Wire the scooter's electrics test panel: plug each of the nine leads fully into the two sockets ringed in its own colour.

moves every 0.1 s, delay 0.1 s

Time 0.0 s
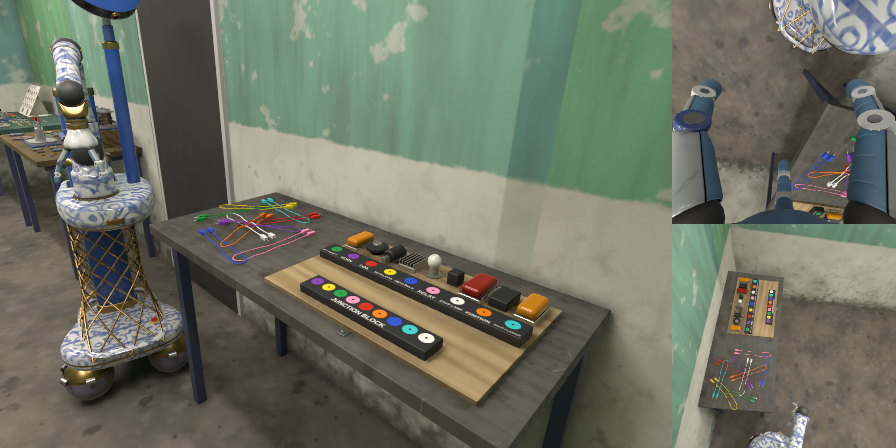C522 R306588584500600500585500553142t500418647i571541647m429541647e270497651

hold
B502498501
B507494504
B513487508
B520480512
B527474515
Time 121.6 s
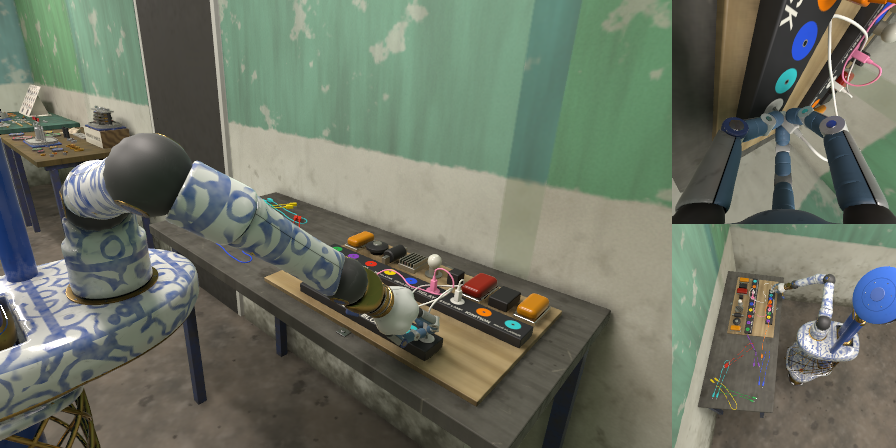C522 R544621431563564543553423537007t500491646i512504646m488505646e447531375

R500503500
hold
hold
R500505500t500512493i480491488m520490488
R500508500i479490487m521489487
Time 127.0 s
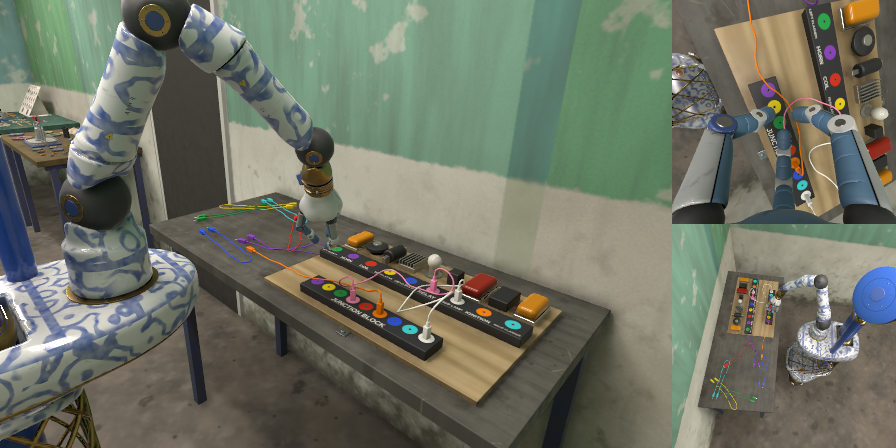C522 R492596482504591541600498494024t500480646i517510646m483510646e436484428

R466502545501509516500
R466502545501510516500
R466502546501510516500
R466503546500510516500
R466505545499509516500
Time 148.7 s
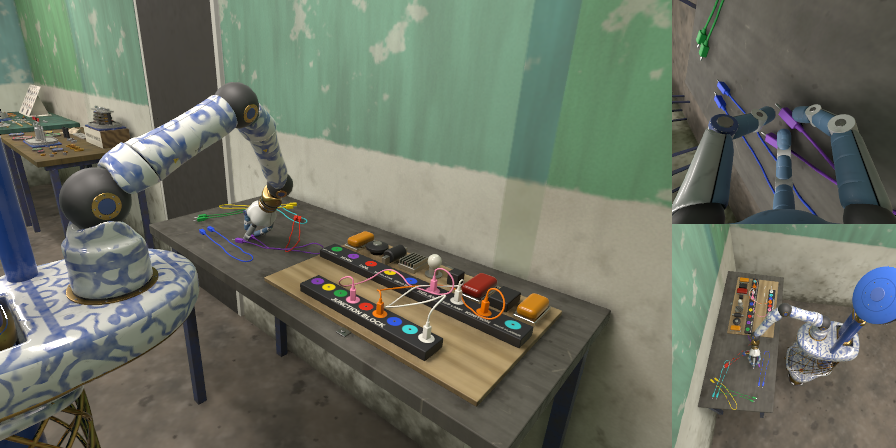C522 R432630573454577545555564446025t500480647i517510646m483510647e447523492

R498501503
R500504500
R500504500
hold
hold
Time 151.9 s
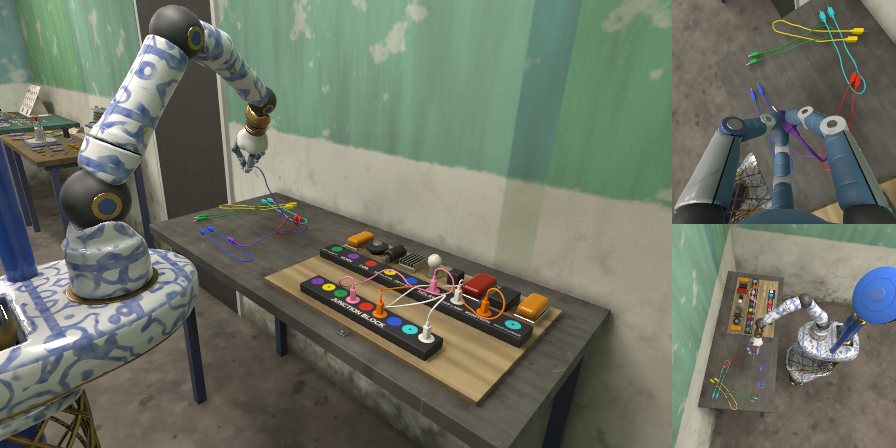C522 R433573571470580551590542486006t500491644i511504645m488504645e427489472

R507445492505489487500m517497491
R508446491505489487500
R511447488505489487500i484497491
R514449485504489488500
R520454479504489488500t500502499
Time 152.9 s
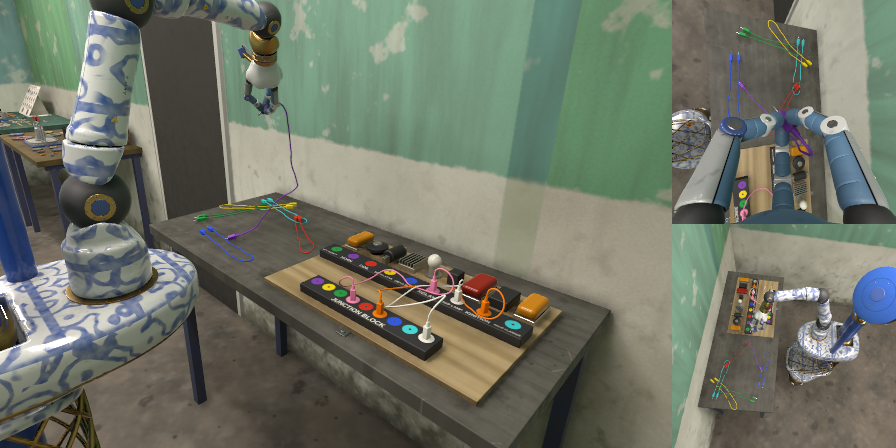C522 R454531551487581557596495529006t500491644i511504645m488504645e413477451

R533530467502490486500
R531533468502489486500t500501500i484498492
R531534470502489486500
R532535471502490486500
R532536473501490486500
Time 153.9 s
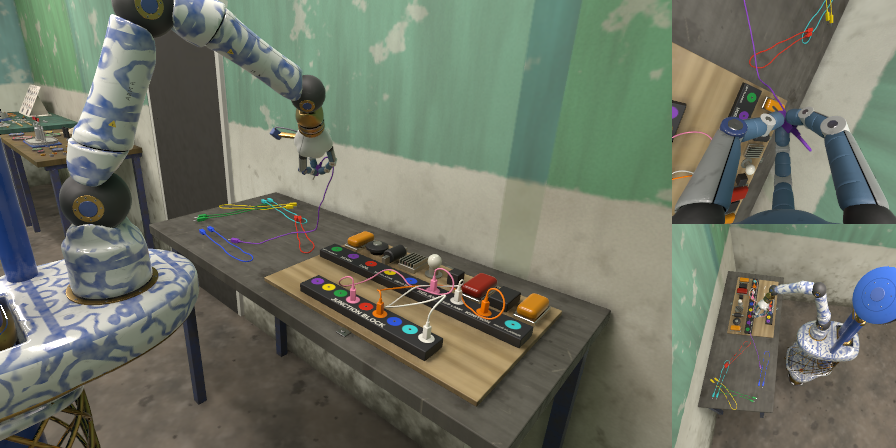C522 R490568521505579562563450559006t500491644i511505645m488505645e425480445

R536541496500490485500
R535543502500490485500
R532545506500490485500
R528546506500491486500
R521546505500492486500
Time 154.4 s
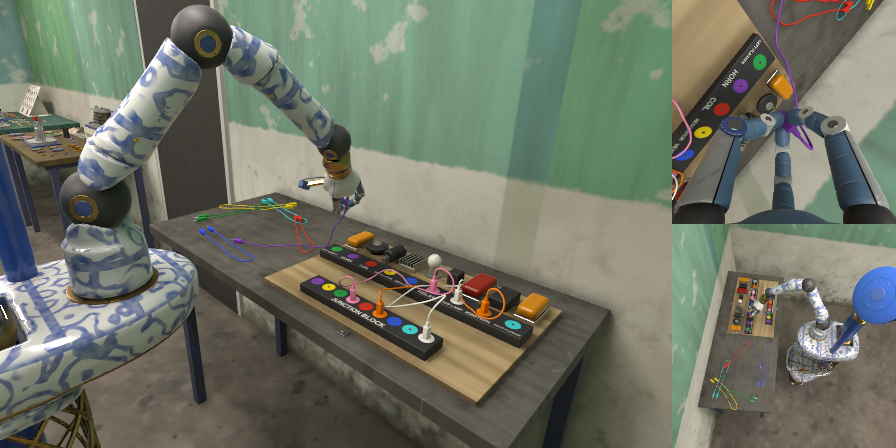C522 R509594521513576564533436569007t500491644i511505645m488505645e451495443

R515544505500492487500
R509539503500495492500
R504532502
R500525501500500499500i482498491
R499518500
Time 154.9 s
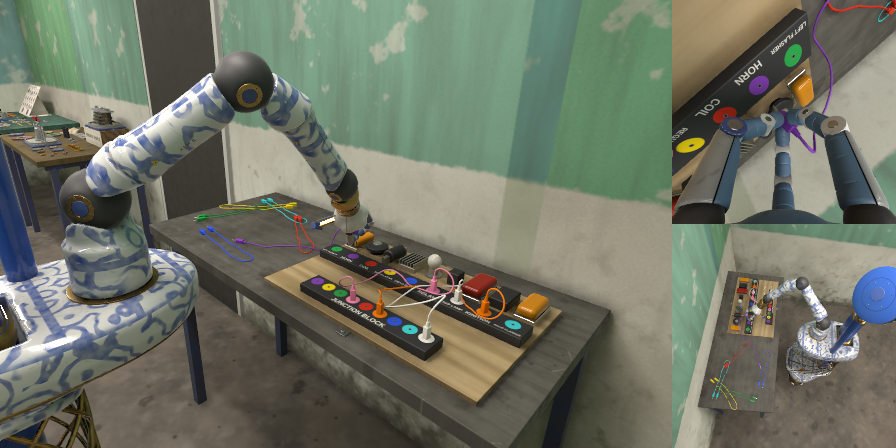C522 R514612523517574565520433571007t500491644i511505645m488505645e463508438

R500510500
hold
hold
R499499500
R499500500
R496503499
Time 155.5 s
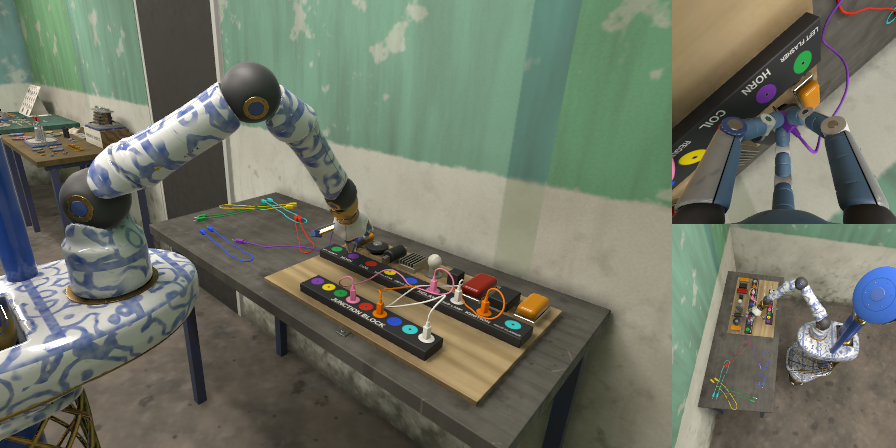C522 R514616523518574565520433571007t500491644i511505645m488505645e466512437

R493507499501500501500
R495508499
R499507499
R500506500
R500505500
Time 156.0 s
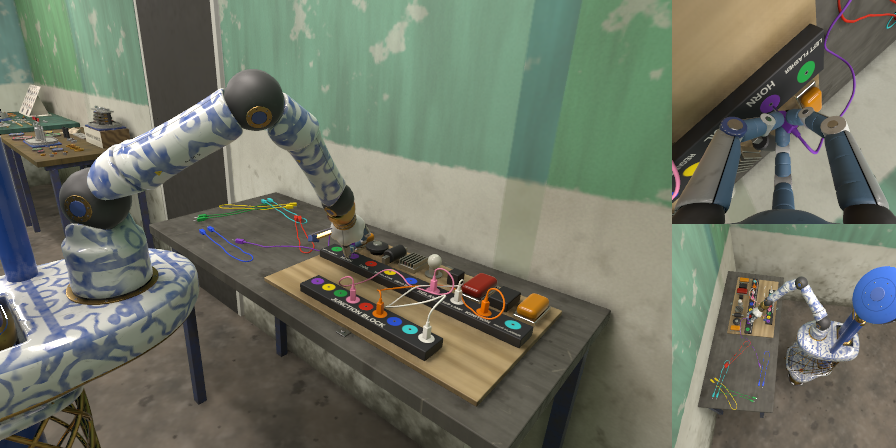C522 R512619522517574565520432571007t500491644i511505645m488505645e468516434

R500506500
R500507500
hold
R500502500
hold
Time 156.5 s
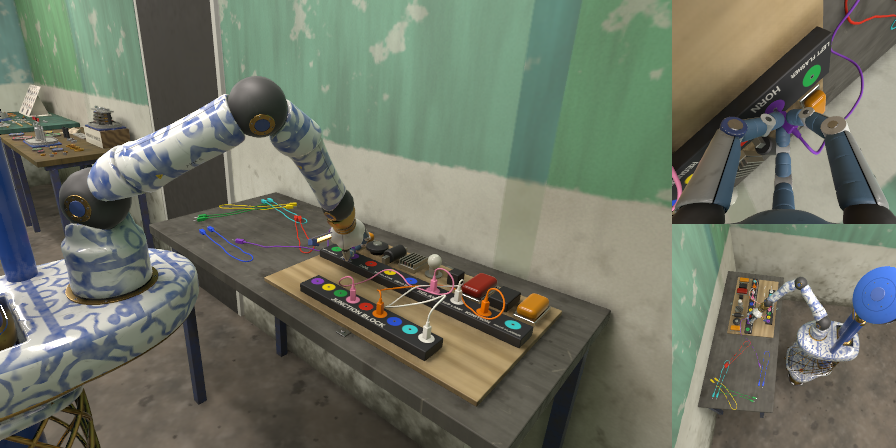C522 R512621522517574566520432571007t500492644i511505645m488505645e469518434

hold
R500505500t501507496i472491480m528491481
R500508500t501517489i463485466m538484467
R500509501t501518488i461483463m539483464
R500509502m539483463
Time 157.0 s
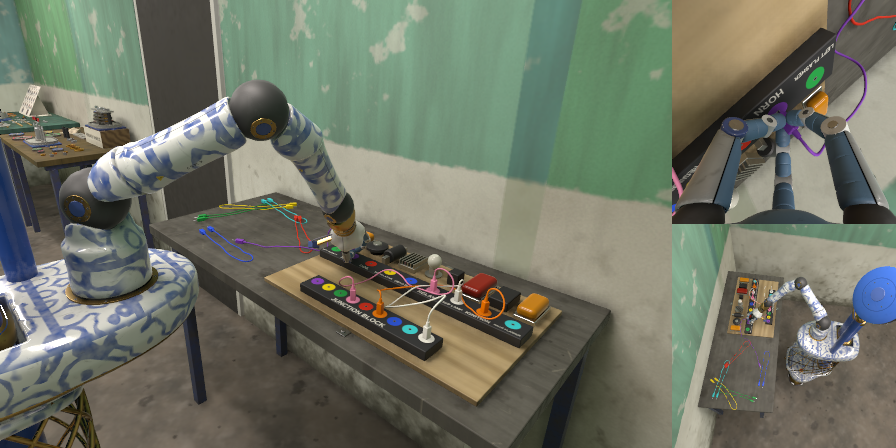C522 R512623522517574566520432571004t500494643i510505644m489505644e470519433

R500511503t501515490i461484463
R500511503i462484465
R500509502t501514491i462485465m539484464
R501508502t500520484i466481469m535481469
R501504501
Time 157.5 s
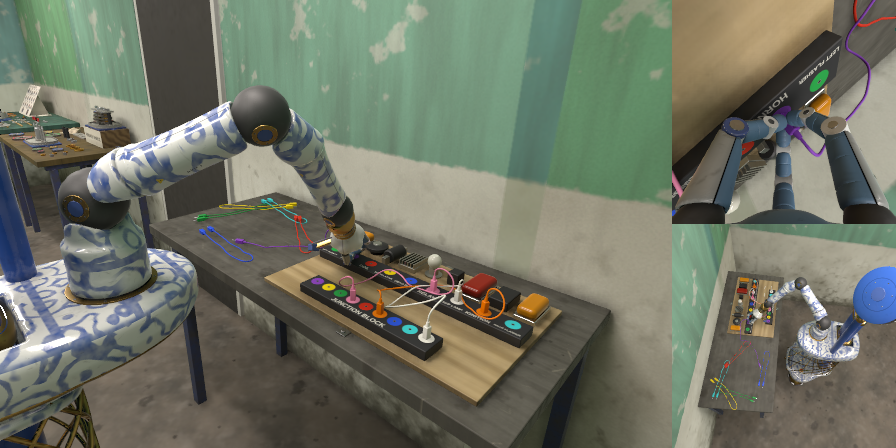C522 R512624522517573566520432571004t500495642i510506644m489506644e471521432

R500501501
R500500502t500518487
hold
Ri465482468
hold
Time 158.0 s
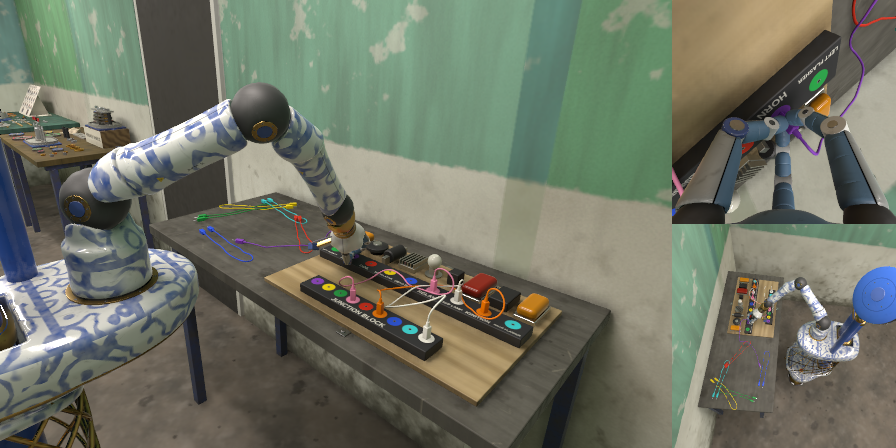C522 R512624522517574565520433571002t500497640i510504645m489505645e470520433

Rt500513491i472486478m529486478
Rt500505497i489495494m511495494
R500501501t500499500i501500500m499500500
Rt500499500i501500500m499500500
Rt500498500i501501499m499501499
Rt500497500i501501499m499501499
R500500501i502501500m499501500
Rt500497501m499501500
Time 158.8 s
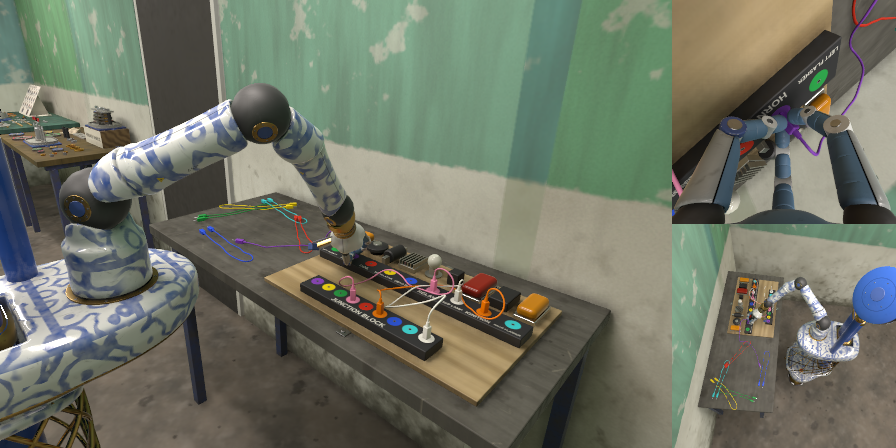C522 R512624522517574565520432571007t500495640i513506645m486506645e471520433

Rm499501500
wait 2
R500499500m501500500
R500498500
R500497500
R500497500t500499500i500501500
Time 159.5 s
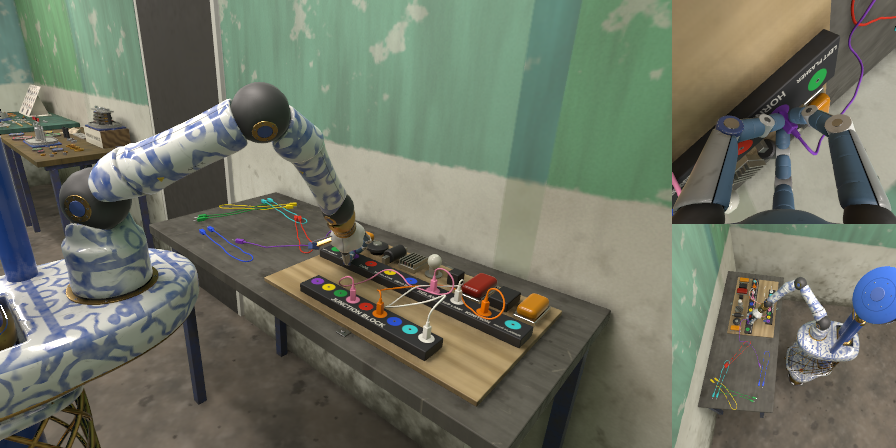C522 R512624522517574565520432571011t500492641i514506645m485507645e470520433

hold
R500499500
R500499500
hold
R500498500
R499492498
R498485495t500499501m499500500
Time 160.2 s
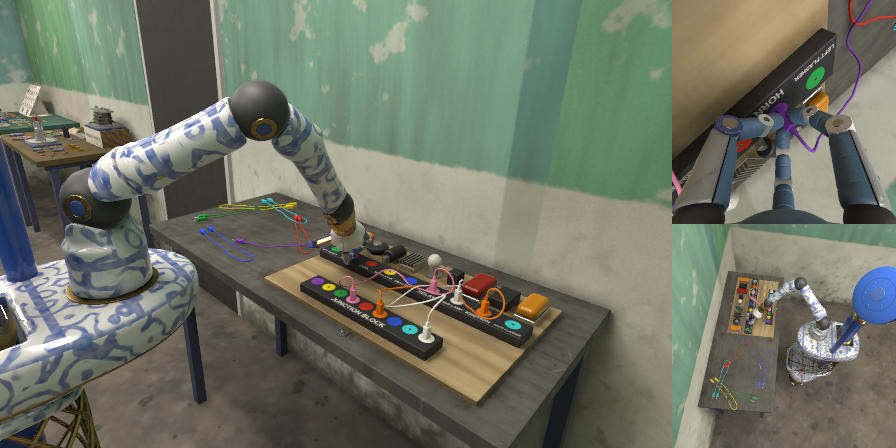C522 R512623522517574565520432571011t500491641i514507645m486507645e470519433

R498477492500501502500t500498502i501500501m499501501
R497473491500502504500t500494503i502501501m498502501
R497475493499504508500t500492503i502502501
R497479494498507513500t500493503m498502501
R496481494497509516500t500495503
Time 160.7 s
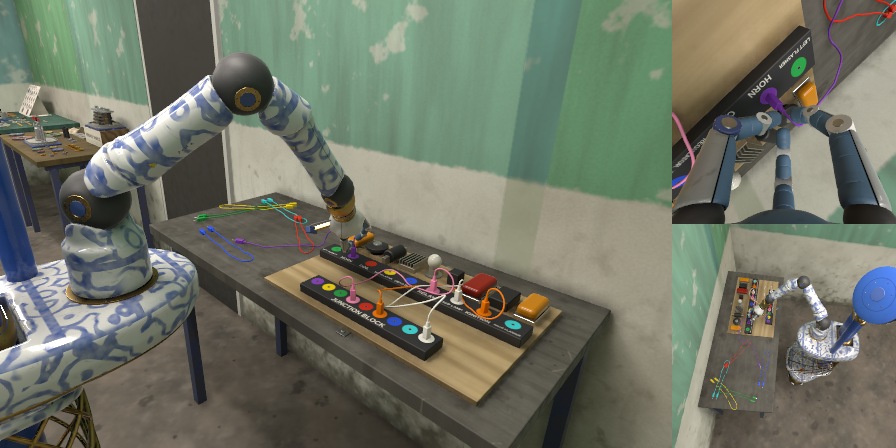C522 R511612518515575565527434570017t500486644i516508646m484508645e463507435

R494482492497510517500t500497502
R492484491497510517500
R492485492497509516500t500499500i501501500
R490486492496509516500
R489487491496510516500
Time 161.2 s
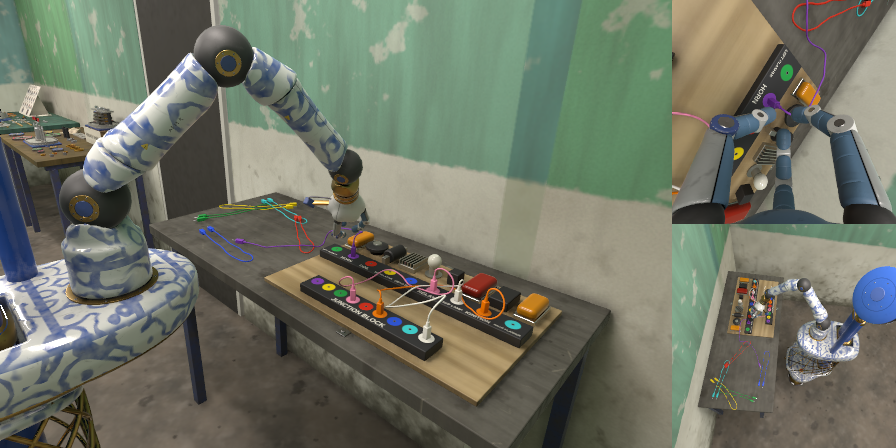C522 R507603514503581559556450566023t500481647i516509646m483509646e454498445

R488489491496510516500
R487491491495510515500
R486492491494510515500
R484493491494510515500
R484495491494511515500
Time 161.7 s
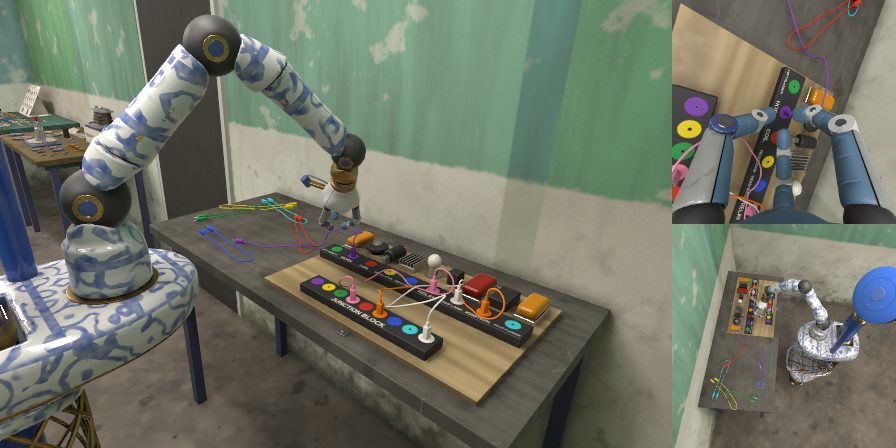C522 R500597509490584553579475556023t500480646i517510646m483509646e449494449

R484495491494511515500
R484496491494510515500
R483497491493510514500
R484499492493511514500
R483499492492511514500
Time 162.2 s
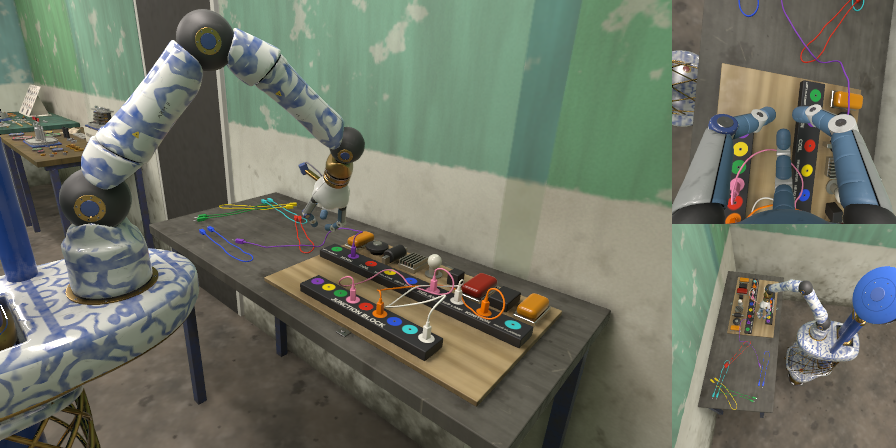C522 R490595504476586546592506538023t500480646i517510646m483509646e445492451

R483500492492510514500
R483500492492510514500
R483500492491510514500
R483501492491510513500
R483501492490510513500
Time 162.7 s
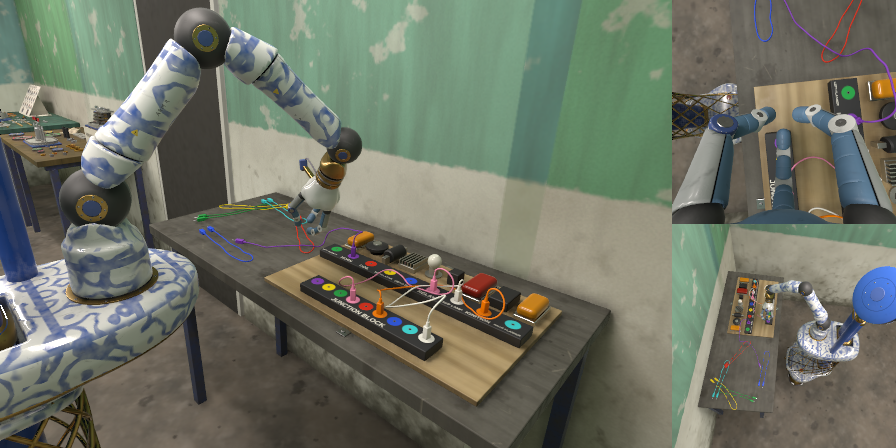C522 R482595500464584539593531518023t500480646i517510646m483509646e444492453

R483501492490510513500
R483501492490510512500
R483501492490510512500
R483501492489510512500
R483502493488510512500
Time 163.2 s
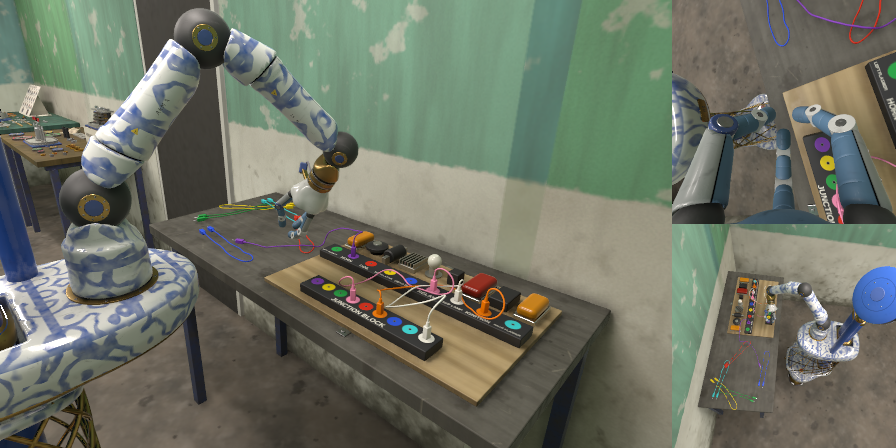C522 R472595495452581532585553493024t500480646i517510646m483509646e444492455

R482501493488509512500
R484501492489509511500
R490501495493506507500
hold
hold
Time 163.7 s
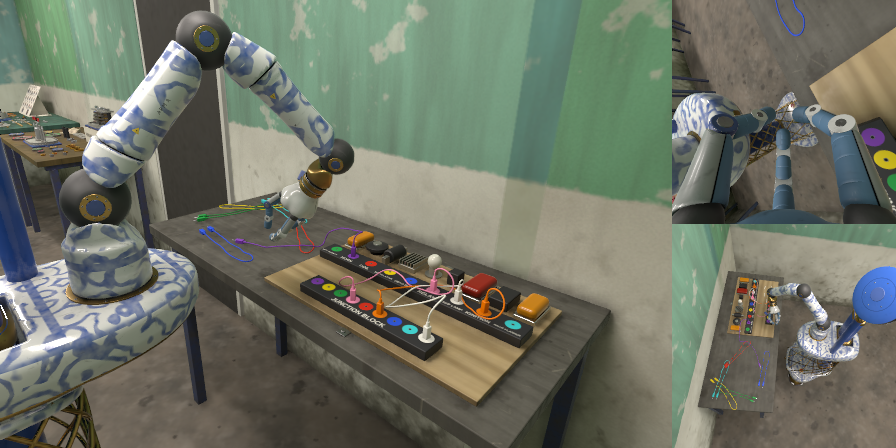C522 R464596491442577526570564469024t500480646i517510646m483509646e444492458

hold
B501503500
B505510500
B510521500
B515533500
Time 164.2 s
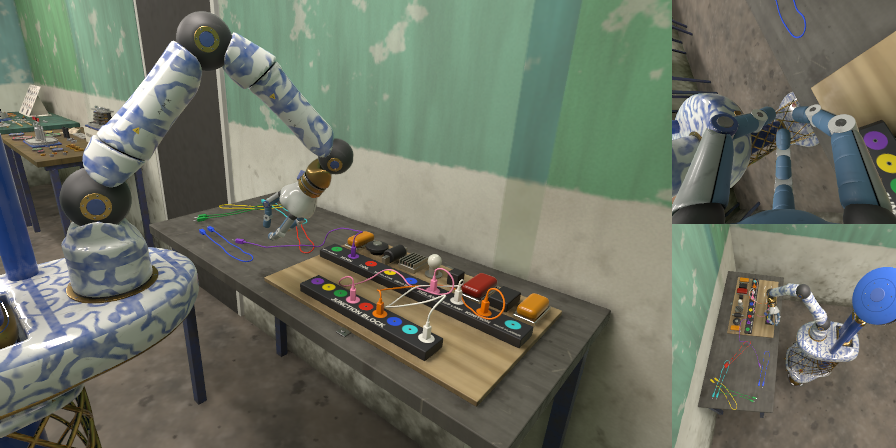C522 R463596494441577526570564469024t500480646i517510646m483509646e443493459

B520543500
B524550500
B526555499
B527558499
B528560500
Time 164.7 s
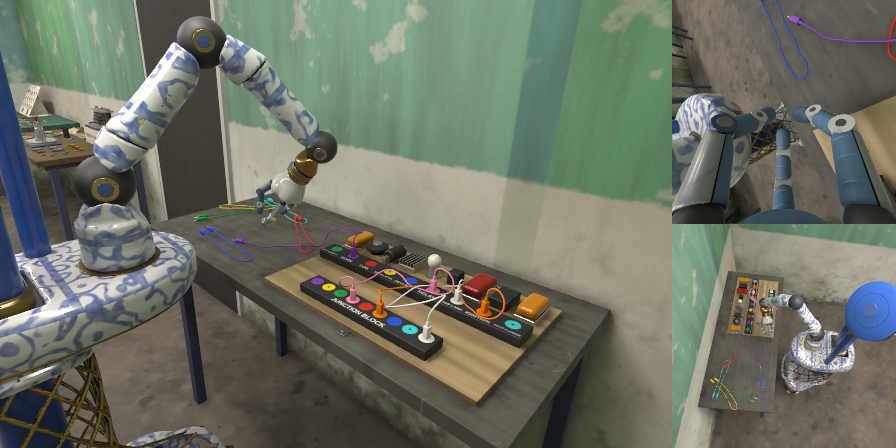C522 R453596523441577526570564469024t500480646i517510646m483509646e433493490

B527558500
B526555500
B523549499
B519541499
B514531500
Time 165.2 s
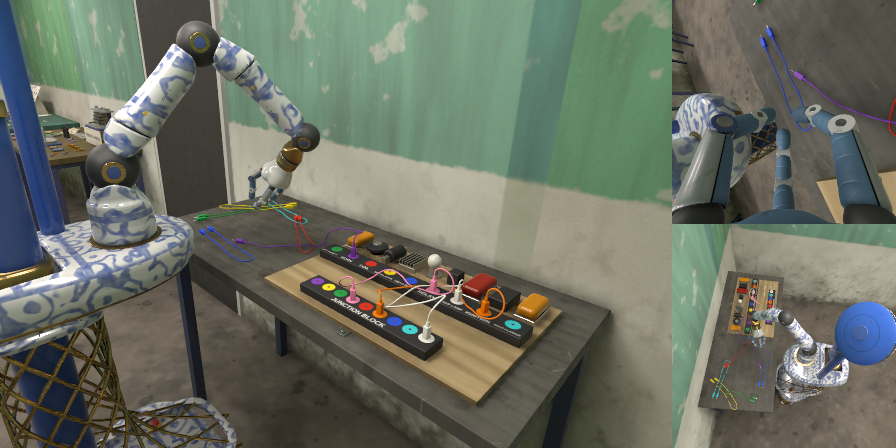C522 R443596552441577526570564469024t500480646i517510646m483509646e423493519

B510520500
B505509500
hold
hold
hold
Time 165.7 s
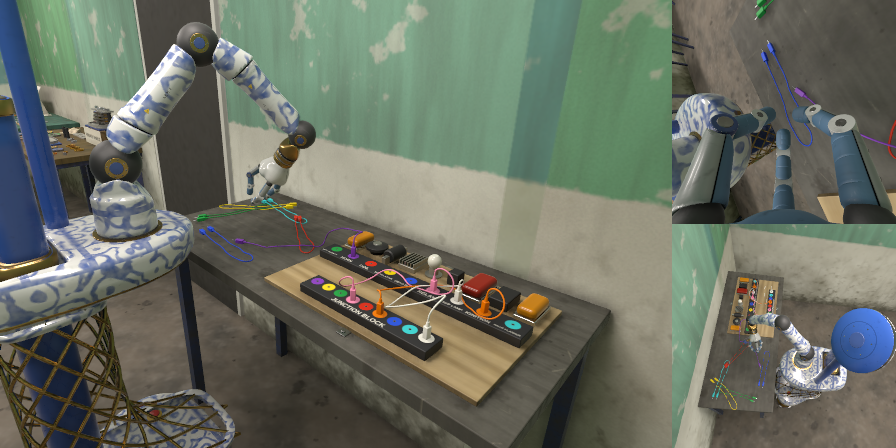C522 R441596558441577526570564469024t500480646i517510646m483509646e421493524

hold
hold
hold
R498511500
R496524501
R493534502
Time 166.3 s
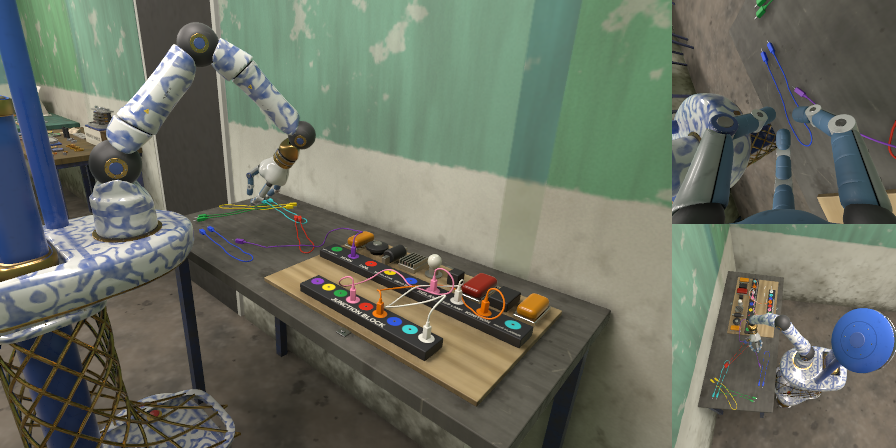C522 R441597558441577526570564469024t500480646i517510646m483509646e422493525

R490538503
R489538505
R490536505
R491531504
R493523503
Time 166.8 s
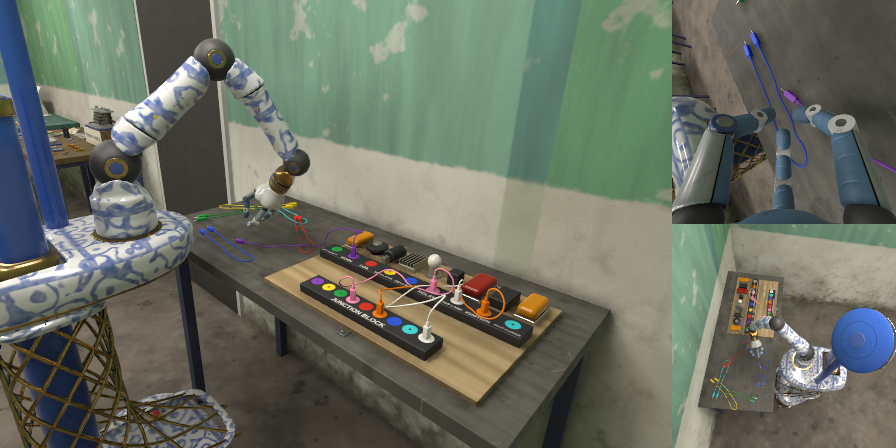C522 R436618560441576526570565469024t500480646i517510646m483509646e431504530

R496512501
R498504500
hold
R500499500500499500500
hold
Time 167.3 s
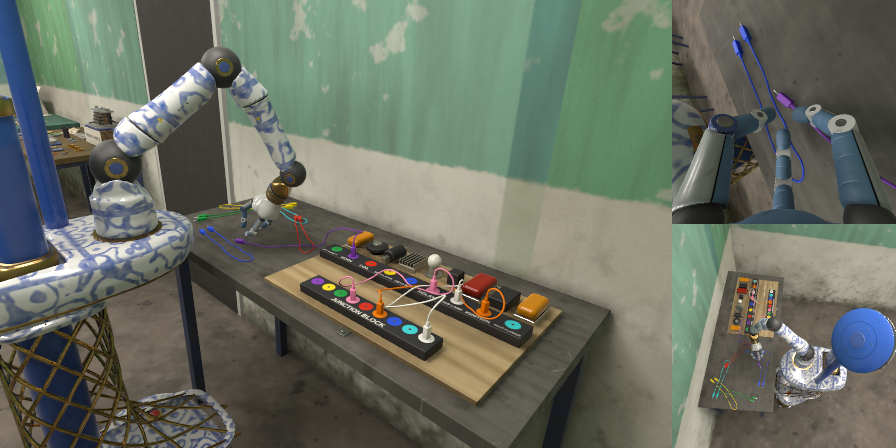C522 R434623560441577526570564469024t500480646i517510646m483509646e432505530

R500500500500500500500
R499501500
R495504503500499500500
R490508506500498500500
R487511507500497500500
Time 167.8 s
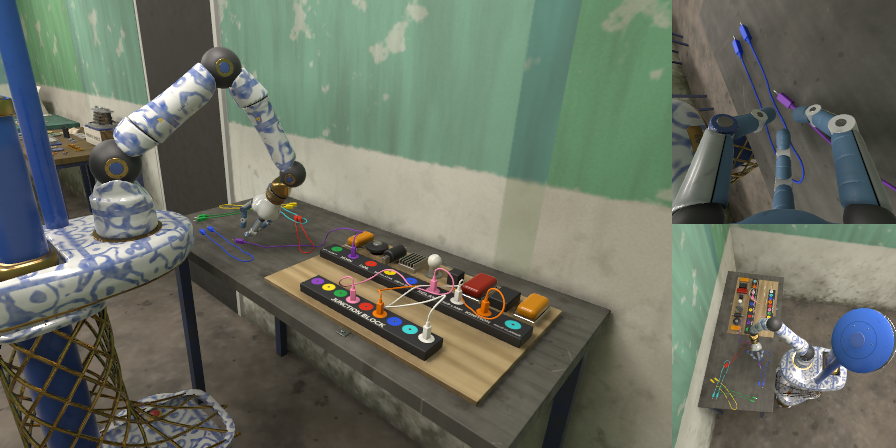C522 R433624561441577525571564470024t500480646i517510646m483509646e432506532

R486511506500497500500
R487511507500497500500
R488510507
R492509504500499500500
R496508501
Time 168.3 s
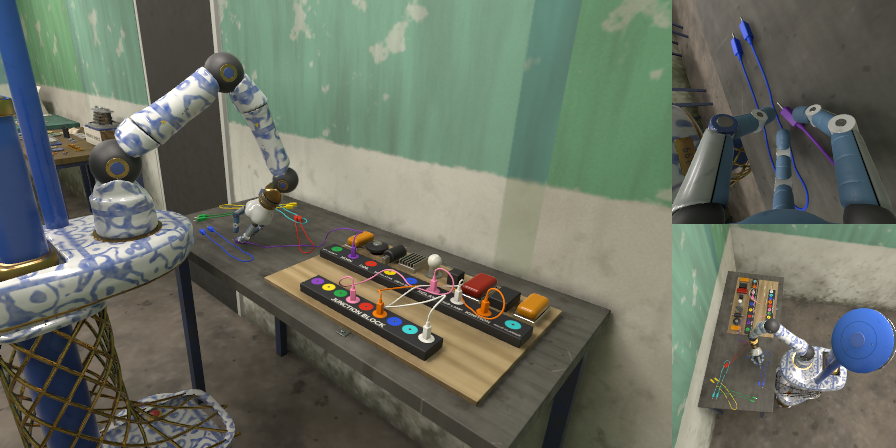C522 R426629564440577522572564473024t500480646i517510646m483509646e432508535

R498506500
R499505501
hold
R499501500
Ri500501501m500501501
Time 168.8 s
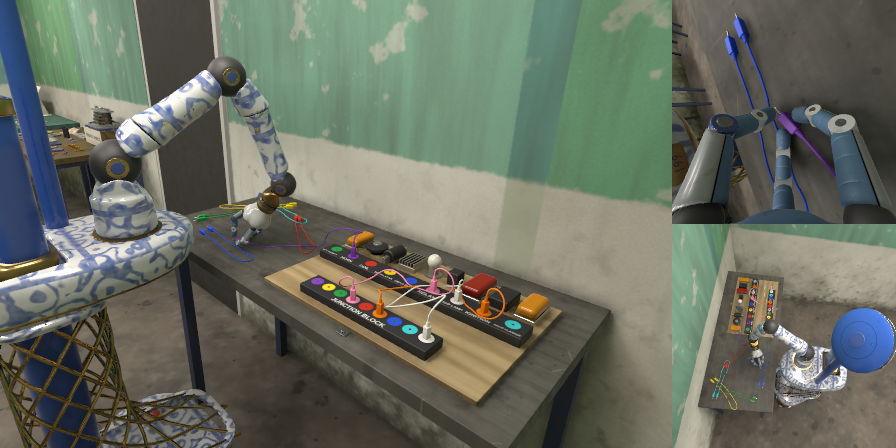C522 R425632565439577522572564474023t500480646i517509646m483509646e433510536

hold
Rt500503500i499500501m502500501
R499502499t500505500i494497500m504499500
R499504499500501500500i496498500m505498500
R499505499t500505500i496499500m504499500
R500504500t500505500i500502501m500502501
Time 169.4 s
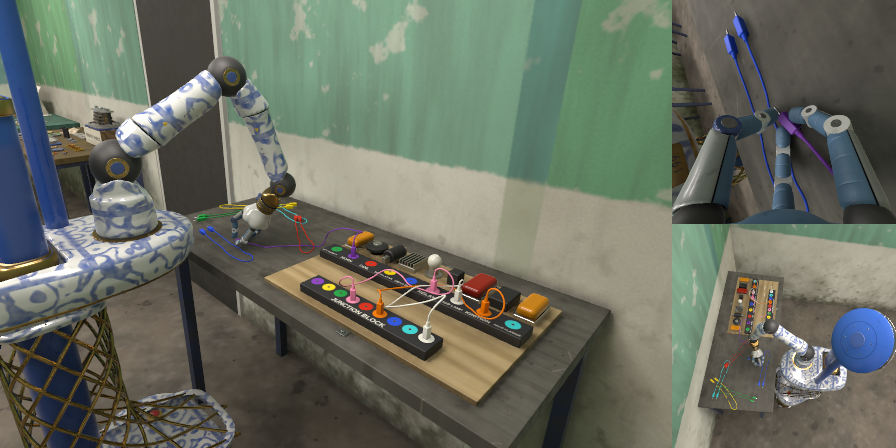C522 R425633564440577522572564473014t500484647i514506646m486506646e434511536

Rt500501499i498502500m501502500
R499503501t500504497i493500497m507500497
Rt500508495i488497494m512496494
Rt500511495i486496493m515496493
Rt500510495
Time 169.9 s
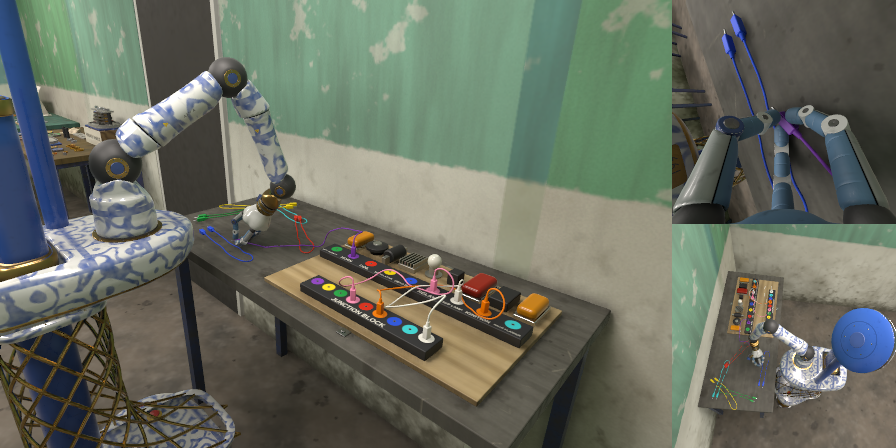C522 R425634564440577522572564473010t500487646i512503645m488503645e434511536

R500502500
R500500500t500508496
R501492500
R502481499501499499500
R503469499503498495500t500504498i485495492m514495492
R504461498505496491500
